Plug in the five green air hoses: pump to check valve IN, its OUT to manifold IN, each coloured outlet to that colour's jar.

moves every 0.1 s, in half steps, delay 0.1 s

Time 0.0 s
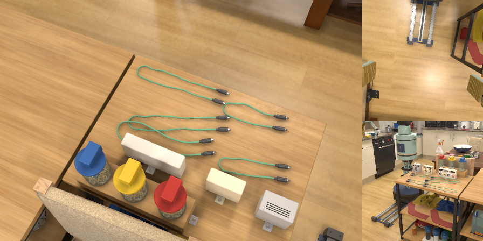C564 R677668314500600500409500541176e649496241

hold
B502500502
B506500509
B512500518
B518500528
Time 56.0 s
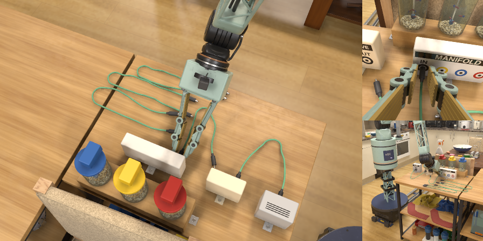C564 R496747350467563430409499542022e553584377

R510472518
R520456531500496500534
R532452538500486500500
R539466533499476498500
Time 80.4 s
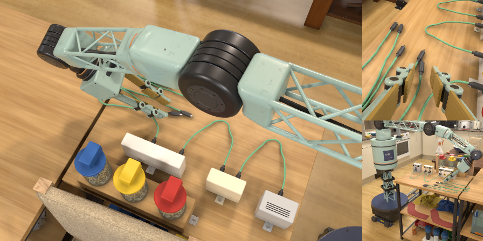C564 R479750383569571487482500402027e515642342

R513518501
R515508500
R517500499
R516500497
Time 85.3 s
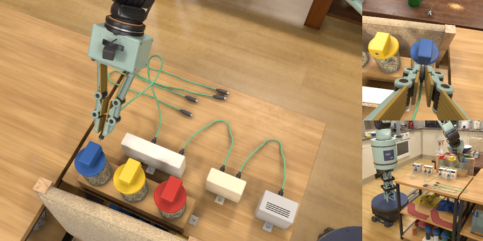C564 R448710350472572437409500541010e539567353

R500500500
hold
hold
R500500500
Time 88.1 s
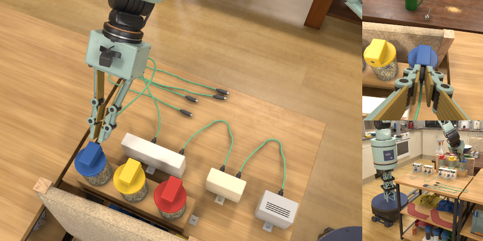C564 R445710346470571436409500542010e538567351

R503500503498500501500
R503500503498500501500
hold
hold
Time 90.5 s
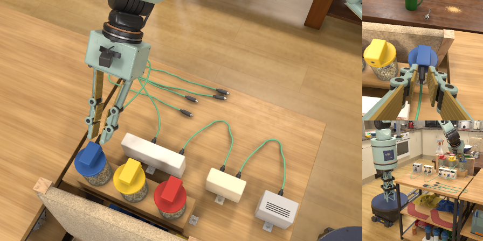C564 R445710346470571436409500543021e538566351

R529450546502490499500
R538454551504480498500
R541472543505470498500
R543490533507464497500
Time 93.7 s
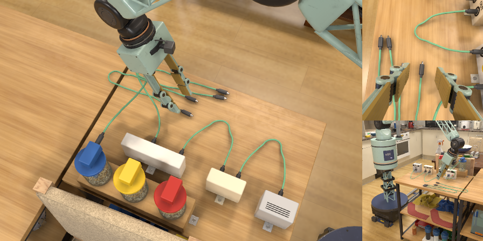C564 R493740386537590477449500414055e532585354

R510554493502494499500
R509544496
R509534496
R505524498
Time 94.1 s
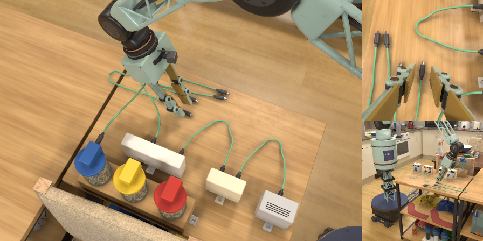C564 R494749385539590479451500413025e530590354

R503514497
R501508497
R500506500
R500504500
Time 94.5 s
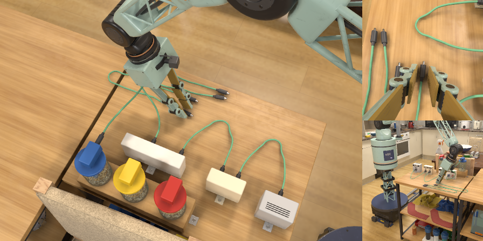C564 R495753384538590479451500413023e529592354

R500504500500500500476
hold
R500500500
hold
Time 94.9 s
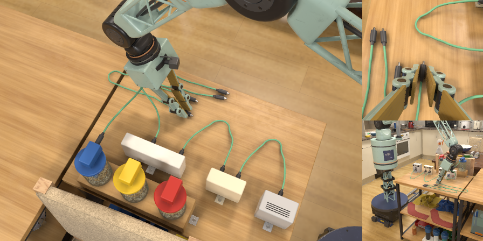C564 R495754384538590479451500413012e529592354

hold
hold
hold
hold
R496478500500504500500
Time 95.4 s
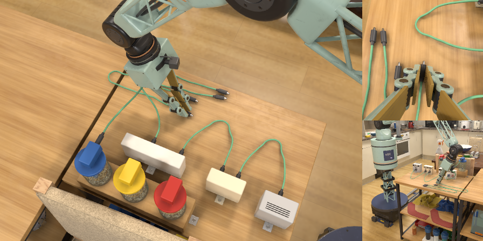C564 R495754384538590479451500413010e529592354

R490458498500512500500
R492458491500524500500
R498476481498532501500
R501488478497538499500
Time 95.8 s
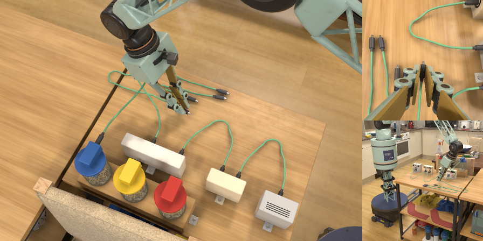C564 R494747383535590476441501419010e531588354

R503488477498540501500
R501490478498540501500
R500488476498540501500
R500490476498540501500
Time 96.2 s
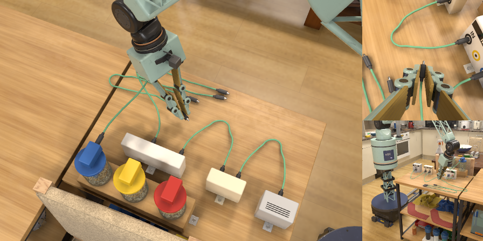C564 R494745378527590467421501438011e534583357

R500490476498540501500
R499490478496540502500
R499490478496540502500
R498494477498538501500
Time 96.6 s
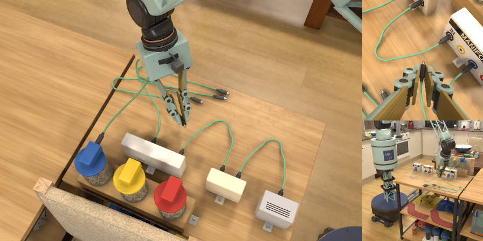C564 R494743373516590460407501464011e539577358

R495494478500538500500
R493496479500538500500
R493498479498540501500
R493500479499540503500
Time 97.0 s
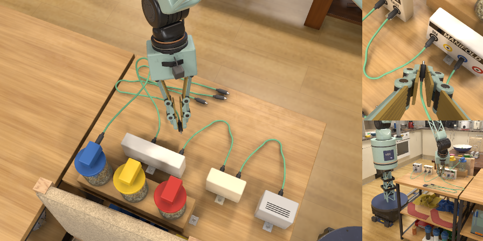C564 R493742368505590457400501491011e542571359

R491502480499540503500
R489506479498538501500
R487508480500538500500
R484508479500538500500
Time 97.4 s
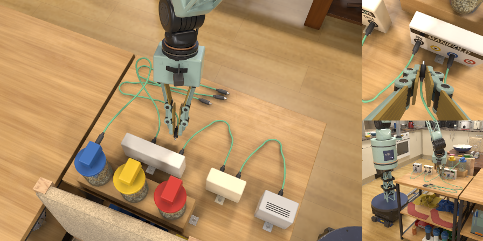C564 R491743364492590457402501520011e545567359

R485508476501534502500
R484514474501524502500
R485518472500514500500
R491512480
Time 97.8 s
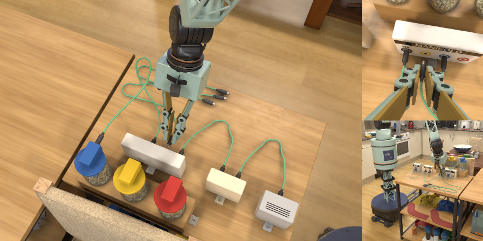C564 R487745358483590461408500540011e544564357

hold
R500498500
hold
hold
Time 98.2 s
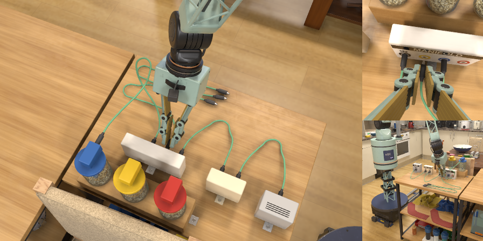C564 R487747357482590461409500542011e543565356

hold
R498500496499500503500
R499500492497500503500
R497500488497500503500
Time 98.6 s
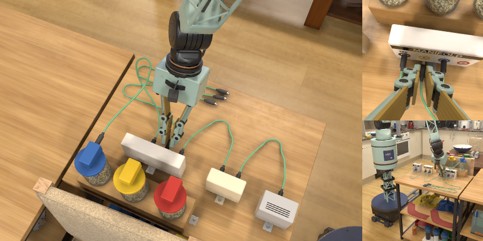C564 R486747356482590460409500541011e543565356

R494500485
R494500485498500501500
R494500485496500502500
R494502485
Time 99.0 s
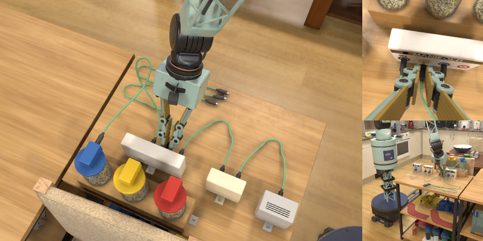C564 R486747354481589460409499542011e543565356

R493502484
R494502485496498500500
hold
hold
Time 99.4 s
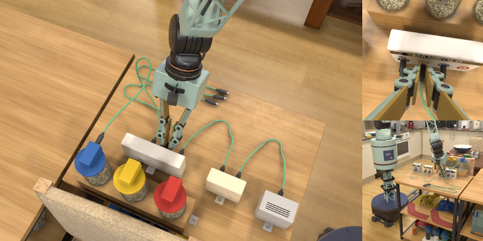C564 R485747354481589459409500541010e542565355

hold
R495502485
R495502483494500501500
R492502477492500501500
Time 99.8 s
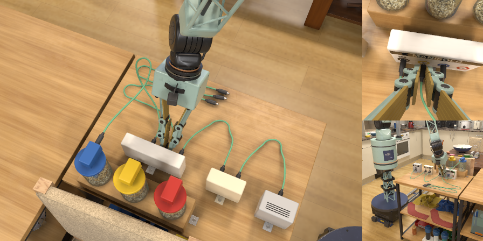C564 R485747354481589459409499541010e542565355

R491504474
R489504470493500503500
R487504466491500504500
hold
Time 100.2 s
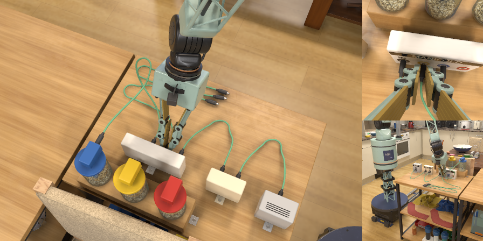C564 R485747353480589459409499542011e542565355

hold
R495502485496498502500
R497500493498498501500
R499500498500500500500
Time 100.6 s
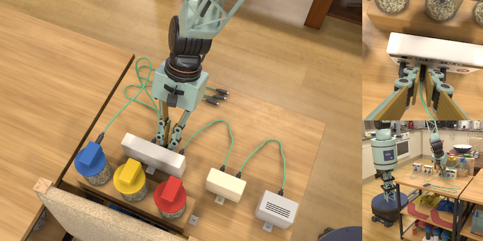C564 R485747352481589459409499541010e542565355

R501498502
R501498502
hold
hold
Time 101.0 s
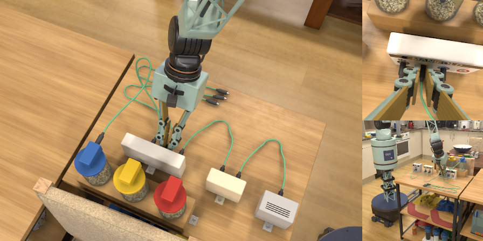C564 R485747352480589459409499541010e542565355

R501498502501500497511
hold
R501498502500500500500
hold
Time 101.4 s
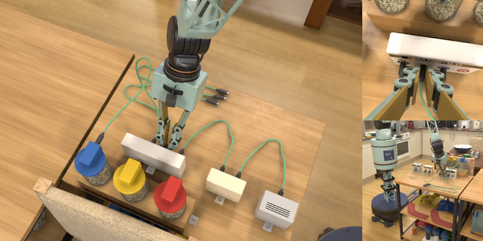C564 R485747353481589459409500541016e542566355

hold
hold
R503492507
R508474518
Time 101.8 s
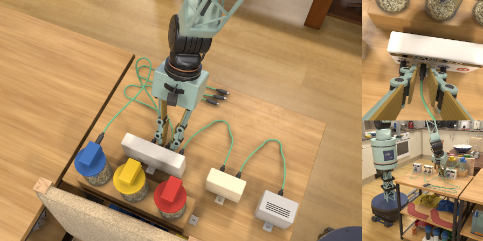C564 R485746353481589459409499541022e542565355

R517456534500496500534
R527448547500488500500
R533456549497478499500
R533474540496468500500
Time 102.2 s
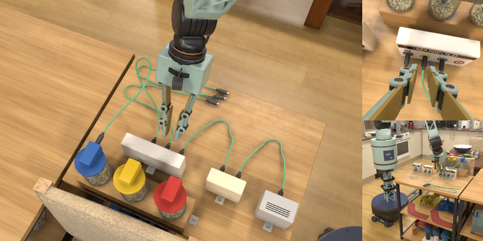C564 R489737361482589458407499536028e547560357

R530492533496464500500
R530500528496462500500
R530498528496462500500
R528498529497462499500
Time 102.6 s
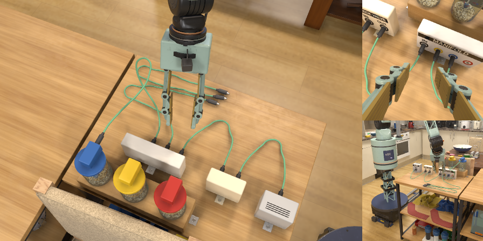C564 R496735368493588452401499511056e550562362

R528498529497462497500
R525498528497462497500
R524502529497462497500
R521504528497462497500
